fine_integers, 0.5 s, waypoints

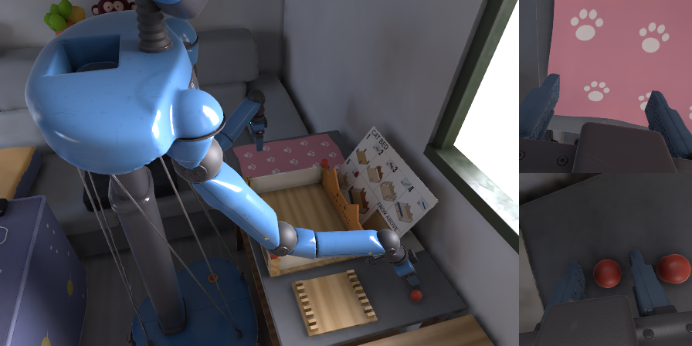R 711 -337 29, 56 -10 -82, -17 -99 0, 50. L 378 427 80, 0 0 -100, 0 -100 0, 94. Base. Camera 55 -866 1082, 19 72 -67, 97 -25 0
71076,-33687,2878,29378,-2539,9233,5009,37819,42664,8034,-31395,-18,-66,9400,0,0,0

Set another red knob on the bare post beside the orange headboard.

71040,-33691,2081,29376,-2532,9245,1009,37812,42663,8034,-31394,-18,-69,9400,-7,-1,0
